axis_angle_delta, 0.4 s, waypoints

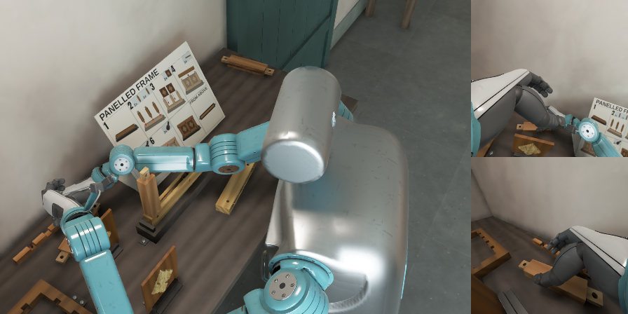R 694 21 68, 2 71 -70, 100 1 4, 61, tips 15 9 124, 21 84 125, 4 85 126. L 598 63 314, 8 -86 -50, -100 -9 0, 59, tips 15 -10 125, 21 -84 126, 4 -84 125. Base. Camera 88 676 1239, 15 -64 -76, -97 -23 0

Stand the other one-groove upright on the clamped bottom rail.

right position: -0.1 0.3 -1.1; rotation: -1.00 0.08 0.03 0.4; gripper: 5.1; thumb: 0.0 0.6 0.0; index: 0.0 -0.5 0.0; middle: 0.0 -0.5 0.0
left position: 0.0 0.0 0.0; gripper: 6.0; thumb: 0.0 0.0 0.0; index: 0.0 0.0 0.0; middle: 0.0 0.0 0.0
base: 0.0 0.0 0.0
